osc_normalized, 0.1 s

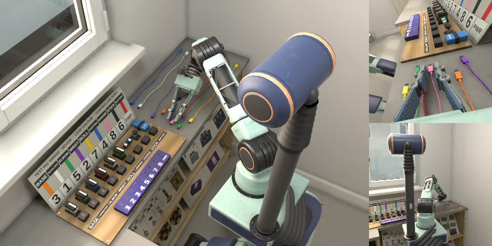R 459 -126 21, -15 86 -49, 99 17 0, 19. Base. Camera -216 727 1187, 40 -54 -74, -81 -59 0

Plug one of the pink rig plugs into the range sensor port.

[0.000, 0.000, 0.000, 0.000, 0.000, 0.000, 1.00, 0.000, 0.000, 0.000]
